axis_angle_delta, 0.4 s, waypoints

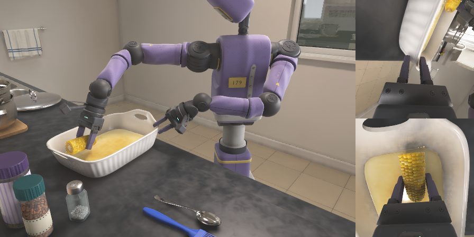R 265 -557 969, 29 -34 -89, -63 -77 9, 43. L 177 -319 975, -14 -83 -55, -8 -54 84, 20. Camera 1047 -295 1366, -92 5 -38, 5 100 -1

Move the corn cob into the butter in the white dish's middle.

right position: -2.3 3.6 0.2; gripper: 3.7
left position: 0.0 0.0 -0.1; rotation: -0.84 -0.38 -0.39 0.4; gripper: 1.6
